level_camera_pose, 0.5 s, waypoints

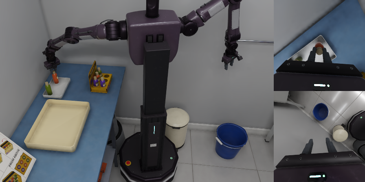R 665 1066 1478, 19 97 17, -79 26 -56, 44. L -676 1193 1591, -14 98 15, 74 0 67, 22. Base. Camera 2109, 0 66 75, 100 1 0
R666767619519597517421526444044 L331798648486598515574500567022 B500500500

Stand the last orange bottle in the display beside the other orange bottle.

L345781655489598517585500553010
